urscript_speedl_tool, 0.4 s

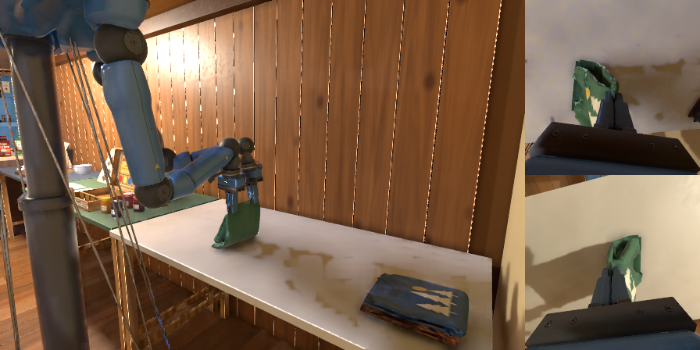R -111 310 1041, 2 100 8, -78 -4 63, 7. L -34 311 1157, 16 98 -13, 76 -21 -61, 6. Base. Camera 482, 0 17 98, 100 0 0

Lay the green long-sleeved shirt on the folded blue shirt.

speedl(in_tool([0.001, -0.001, 0.000, 0.00, 0.00, -0.02]), a=5) # right
rq_move(244) # right
speedl(in_tool([0.000, 0.000, 0.000, 0.00, 0.00, 0.00]), a=5) # left
rq_move(244) # left
set_base([0.016, -0.052, 0.000])
